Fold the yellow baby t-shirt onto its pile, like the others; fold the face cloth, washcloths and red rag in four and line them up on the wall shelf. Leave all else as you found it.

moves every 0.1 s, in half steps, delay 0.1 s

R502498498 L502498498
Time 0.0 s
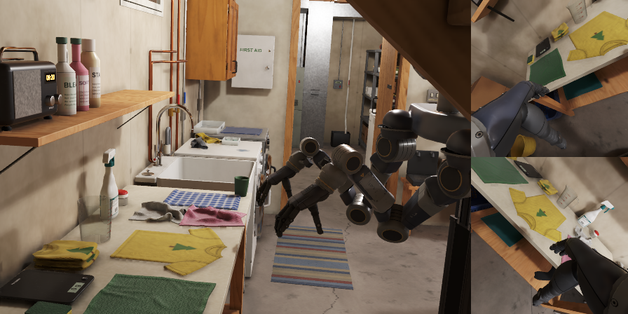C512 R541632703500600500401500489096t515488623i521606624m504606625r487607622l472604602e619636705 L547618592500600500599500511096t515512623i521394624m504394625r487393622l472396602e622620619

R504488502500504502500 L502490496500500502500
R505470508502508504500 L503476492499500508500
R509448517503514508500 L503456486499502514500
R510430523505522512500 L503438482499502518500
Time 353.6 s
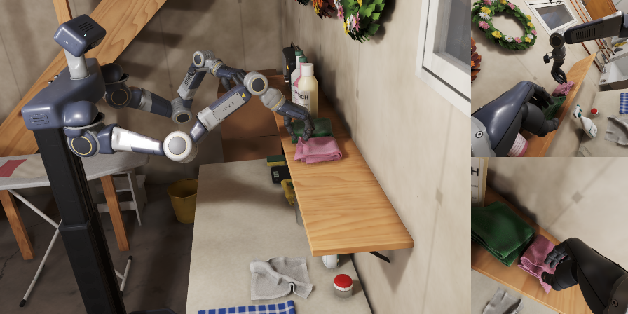C528 R534660585508600500600492502016t515531624i521562626m504562626r487563622l472565609e438649560 L487644645537584461442554561030t515476624i521431626m504431625r487430622l472428609e418678711

R509534508500500502500
R501536504
R496530499500502500500
R495520497
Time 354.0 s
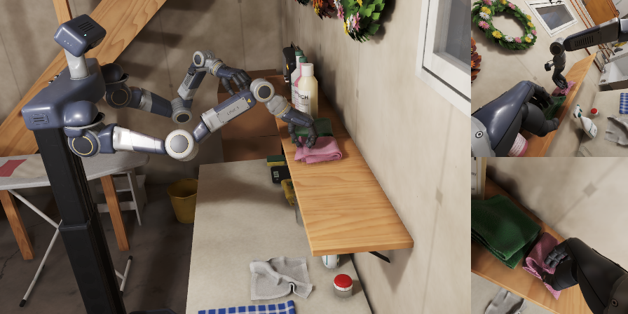C528 R536668587506600500600494502016t515531624i521562626m504563625r487563622l472565609e439649563 L487644645537584461442554561030t515476624i521431626m504431625r487430622l472428609e418678711

R496512499
hold
hold
hold
R495490497t500491500i500510500m500509500r500508500l500508500
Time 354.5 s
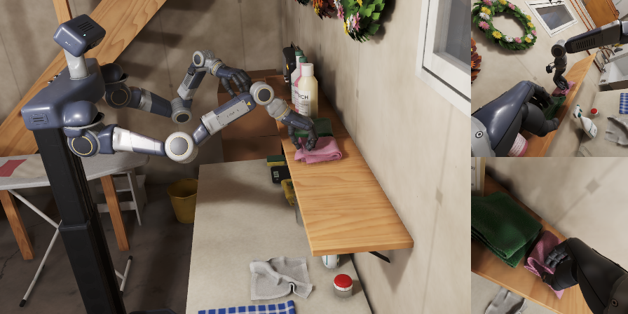C528 R536669587506600500600494502016t515532624i521562625m504562625r487563622l472565609e438651563 L487644645537584461442554561030t515476624i521431626m504431625r487430622l472428609e418678711

R493478494500498500500t500486500i500518499m500517499r501510500l500514500
R486464491500498498500i500519499m501519499r500510500l500511500e501482486
R476454487501498496500i500509500m500509500r500508500l500507499e497490477
R466454478501500494500i500500501m500500501
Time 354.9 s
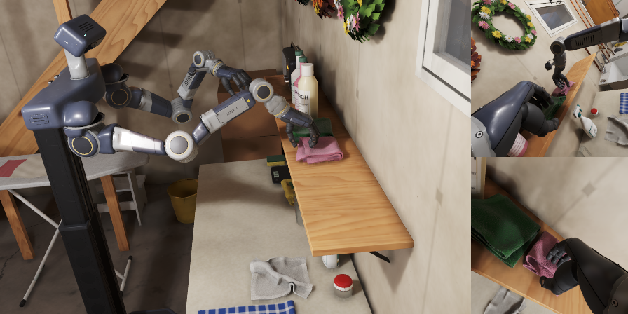C528 R535665586506600500600494503042t515520624i521578625m504577624r488572622l472577610e438650561 L487644645537584461442554561030t515476624i521431626m504431625r487430622l472428609e418678711

R458462475502500492500i500496501m500496501l500501500
R455466472502500492500
R455468470499500494500
R455474470499500496500
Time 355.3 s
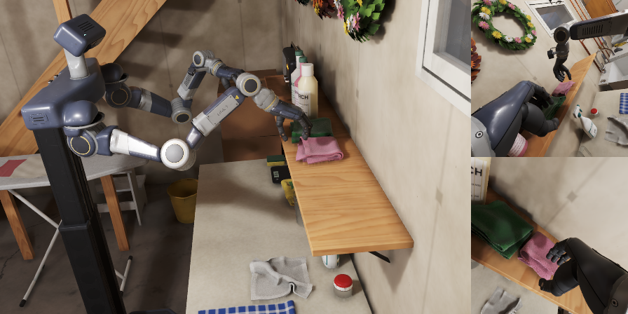C528 R528657581512599501599488503044t515517624i521577626m504577625r487577622l472579609e436653553 L487644645537584461442554561030t515476624i521431626m504431625r487430622l472428609e418677711

R453484470501500496500
R449486469
R449486469500500498500
R458488475
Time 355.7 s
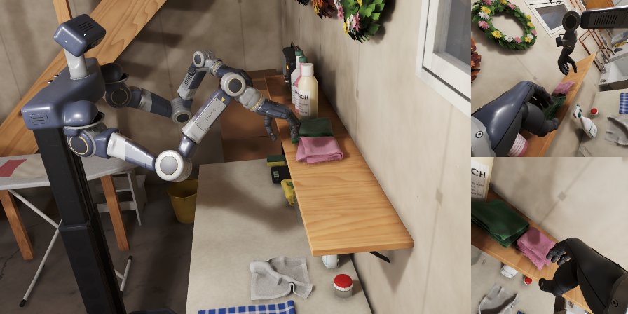C528 R518653574516599501599484503044t515517624i521577626m504576625r487577622l472579609e433658546 L487644645537584461442554561030t515476624i521431626m504431625r487430622l472428609e418677710

R471492482
R486494491500500500500
R494498499
hold
